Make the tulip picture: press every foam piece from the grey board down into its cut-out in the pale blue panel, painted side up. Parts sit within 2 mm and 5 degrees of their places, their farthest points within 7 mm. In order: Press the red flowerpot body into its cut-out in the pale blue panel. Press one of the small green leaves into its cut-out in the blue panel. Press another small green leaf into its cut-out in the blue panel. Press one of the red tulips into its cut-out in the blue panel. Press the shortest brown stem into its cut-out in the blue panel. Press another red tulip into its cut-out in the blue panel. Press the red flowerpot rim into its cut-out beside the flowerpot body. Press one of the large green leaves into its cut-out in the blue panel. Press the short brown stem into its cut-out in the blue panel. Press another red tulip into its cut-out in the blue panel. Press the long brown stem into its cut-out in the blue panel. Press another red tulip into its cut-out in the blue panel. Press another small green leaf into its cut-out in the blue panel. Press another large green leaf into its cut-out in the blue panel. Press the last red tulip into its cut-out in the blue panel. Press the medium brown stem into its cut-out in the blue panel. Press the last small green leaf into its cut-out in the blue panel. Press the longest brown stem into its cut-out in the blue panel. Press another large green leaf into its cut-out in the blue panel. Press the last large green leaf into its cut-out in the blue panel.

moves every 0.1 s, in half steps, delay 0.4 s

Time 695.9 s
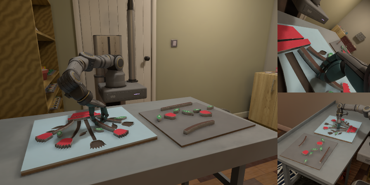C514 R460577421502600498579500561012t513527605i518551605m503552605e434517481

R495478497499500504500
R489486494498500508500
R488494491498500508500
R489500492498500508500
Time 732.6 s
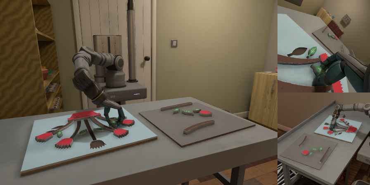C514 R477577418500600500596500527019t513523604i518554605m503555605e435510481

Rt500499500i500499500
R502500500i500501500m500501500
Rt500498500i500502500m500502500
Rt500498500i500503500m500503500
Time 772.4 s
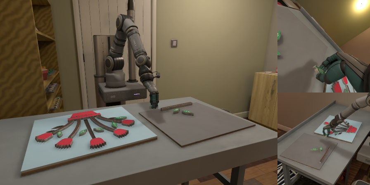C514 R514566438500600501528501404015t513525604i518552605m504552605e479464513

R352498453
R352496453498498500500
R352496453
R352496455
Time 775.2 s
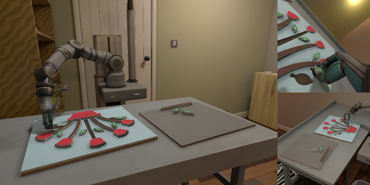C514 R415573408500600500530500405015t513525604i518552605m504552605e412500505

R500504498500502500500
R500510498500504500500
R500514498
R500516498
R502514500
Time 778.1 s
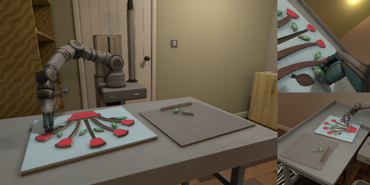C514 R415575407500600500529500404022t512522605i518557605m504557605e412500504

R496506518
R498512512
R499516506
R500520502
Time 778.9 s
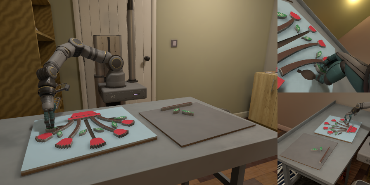C514 R414574412500600500529500404022t512522605i518557605m504557605e411498508

R504512501
R504500501
R502488500i500502501m500500501
R502474498i501502501
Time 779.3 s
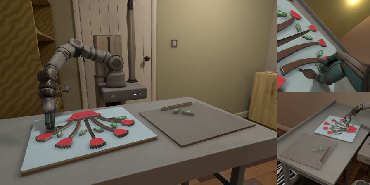C514 R414576412500600499529499404022t512522605i518556605m504557605e410499508

R502464498
R502460498
R502468500i500499500
hold
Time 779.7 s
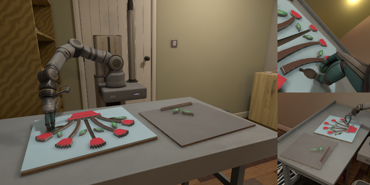C514 R415576412500600500529500404023t512522605i517557606m504557605e411498508

hold
hold
hold
R515498505t500498500i500502500m500502500
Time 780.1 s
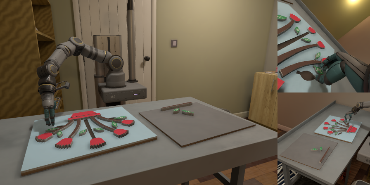C514 R415570412500600500529500404023t512522605i518558606m504557606e412496509

R534498515500498500500t500497500i500503500m500503500
R563498530
R591498541500496500500
R616496553500496500500
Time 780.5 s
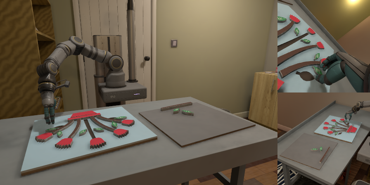C514 R415569412500600500529500404023t512521605i518557606m504557606e412495509

R631496560500496500500
R638498565500496500500
R641498566500494498500
R641498568
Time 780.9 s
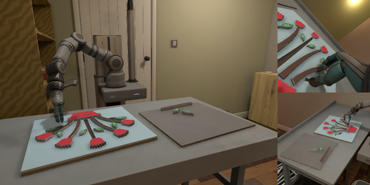C514 R427569417500600500530500405028t512519605i518560606m504560606e415487512

R641498566502494498500
R641498566504494501500
R641498566506494501500
R640496566508494502500
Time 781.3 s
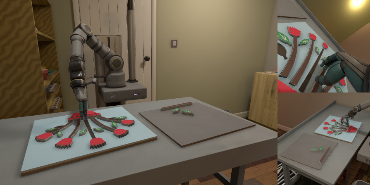C514 R449568427500600499533500406029t512519605i518560606m504560606e426475513

R640496564508494500500
R640496562508494502500
R638498561508496502500
R629496555505496503500
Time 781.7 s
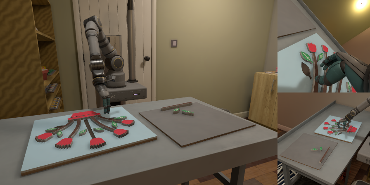C514 R471568438499600502536502407029t512519605i518560606m504560606e443466514

R618494549
R609494547e576494528
R601496545500496500500e565496530
R595496544498496500500e557498530
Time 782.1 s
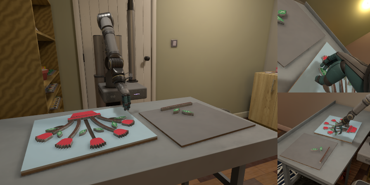C514 R492568448498600506538506408029t512519605i518560606m504560606e461461516

R597496545496498499500e555500532
R607496553494498499500
R622496560492496498500
R634496565491494496500
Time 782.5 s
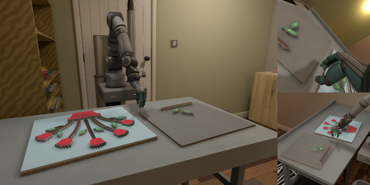C514 R508567455497600506539507408029t512519605i518560606m504560606e472460521

R640496566493494494500
R640502566495494495500
R640508566497494495500
R634518565
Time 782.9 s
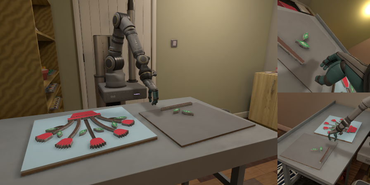C514 R526567463497600503541504409029t512519605i518560606m504560606e481461526

R622528560498496498500
R598530549
R570526535500496498500
R543516519
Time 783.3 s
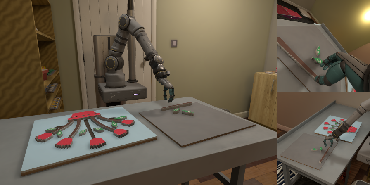C514 R547568473499600500544501410029t512519605i518560606m504560606e490464527

R521508508
hold
hold
hold
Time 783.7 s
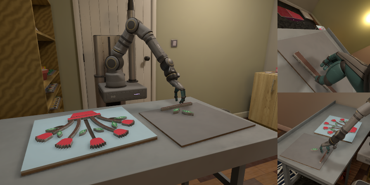C514 R561572480500600500545500411029t512519605i518560606m504560606e499469528

hold
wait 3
R496498497
hold
hold
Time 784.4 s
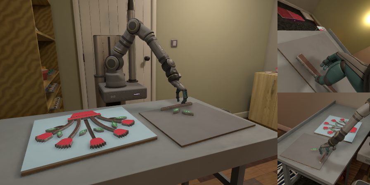C514 R562573480500600500546500411029t512519605i518560606m504560606e499469528

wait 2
R498500500t501503499i500497499m500499499
R498502500500502500500m500498499
R498506500t500502500m500499500
R498512500t500501500
R498518500
R498522500
R498520500
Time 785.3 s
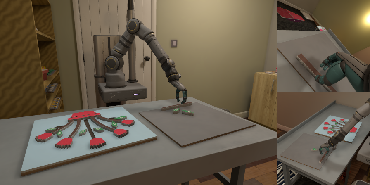C514 R562573480500600500545500411024t513521604i518557605m504559605e500469528

R498516500
R498512500
hold
hold
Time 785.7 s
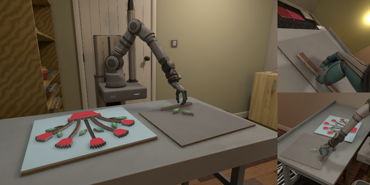C514 R561576480500600500545500411024t513522604i518557605m504559605e502471528

hold
hold
R498500498t500503501i500497501m500495500
R498502498
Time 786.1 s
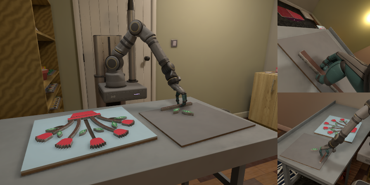C514 R561578481500600500545500411024t513522604i518557605m504559605e503471529

Rt500504500i500496500m500495500
Rt500505500i500494500m500494500
Rt500503499i499497499m500499499
R500500500t500503499i499497499m500499499
Rt500503499i500497499m500499499
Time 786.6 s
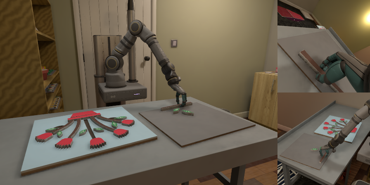C514 R561578480500600500545500411018t513524605i518555606m504555605e503472529

hold
Rm500499500
Ri500498500
R498496498
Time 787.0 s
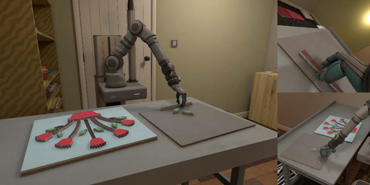C514 R561578480500600500545500411012t513527604i517551605m504552605e503472529

R498482498
R493464496500498500500
R474442486500488500500
R449428471500476500500
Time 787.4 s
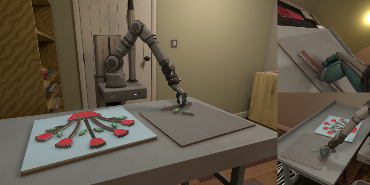C514 R562578481500600500545500411011t513527604i518550605m504551605e503472529

R416436454502464500500
R394456441502456502500
R397476444502460502500
R416490454502468500500
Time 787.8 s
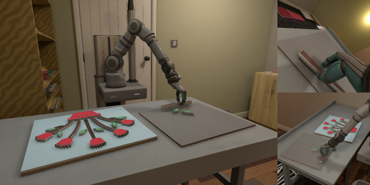C514 R560573480500600500547500412011t513527604i518550606m504551605e497467528

R434496464500474500500
R443500468500478500500
R445500468500478500500
R441500467502478500500e416506442
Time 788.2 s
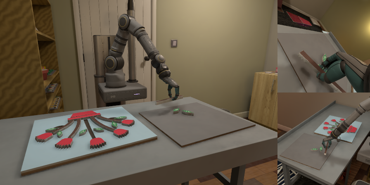C514 R545566472499600501565501424011t513527604i518550606m504551605e483462524

R438500465502478500500e400514438
R436498464500476498500e390522438
R434496462498474498500
R425494456498472498500
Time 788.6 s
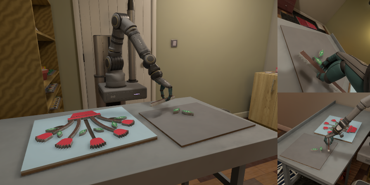C514 R536566467499600501574501433011t513527604i518550606m504551605e473462517

R404494443498464498500e316584439
R384492431498456498500e290624450
R367492421499450496500e292654469
R359492420497448495500e325664488
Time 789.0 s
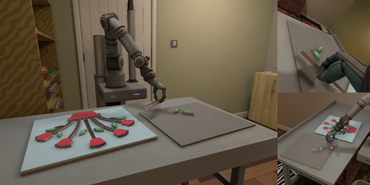C514 R527566462498600501582502442011t513527604i518550606m504551605e456466507

R357496421498448498500
R359500424498446498500
R360502426500446500500
R360502426500446500500
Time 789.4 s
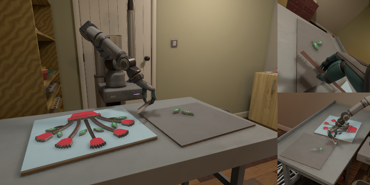C514 R509566452499600501593501462011t513527604i518550606m504551605e425486500

R361502424500446500500
R362502424500446502500
R362504424500446502500e536552446
R368512428502446502500
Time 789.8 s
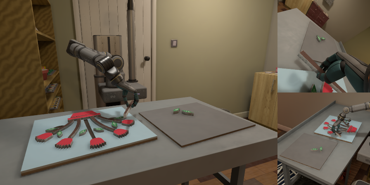C514 R487565440500600500599500490011t513527604i518550606m504551605e414505500

R375526431502448502500
R397538444502456502500
R427544460500468502500
R458538477
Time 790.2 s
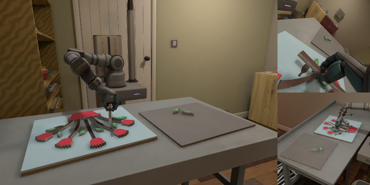C514 R466565428501600499598499518011t513527604i518550606m504551605e417514493

R480524488
R493512494499496504500
hold
R500500498
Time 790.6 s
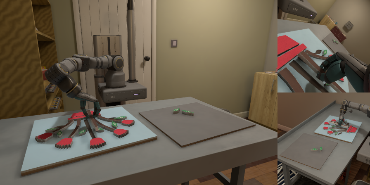C514 R450571419502600500592498540011t513527604i518550606m504551605e429520483

hold
hold
hold
hold
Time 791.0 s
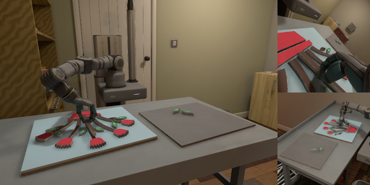C514 R448574418500600500591500542011t513527604i518550606m504551605e431521482

hold
R502500500
R504500501
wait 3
R502500500502504500500
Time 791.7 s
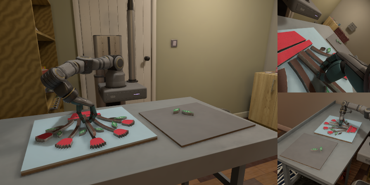C514 R448573418500600500591500542011t513527604i518550606m504551605e431521482

R504502501505508503500
R504506501
R504508501
R502512500
R502514500
